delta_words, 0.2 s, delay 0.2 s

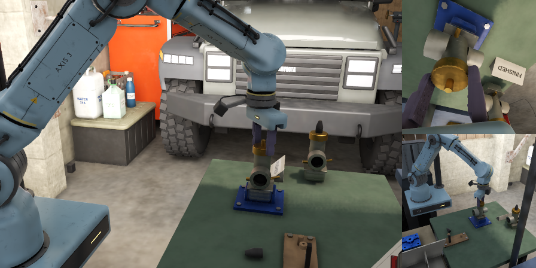R 131 310 813, 0 100 0, -40 0 92, 44. Camera 1300, 0 34 94, 100 0 0

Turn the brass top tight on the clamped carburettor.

R right 19 down 2 cw 50 close 10
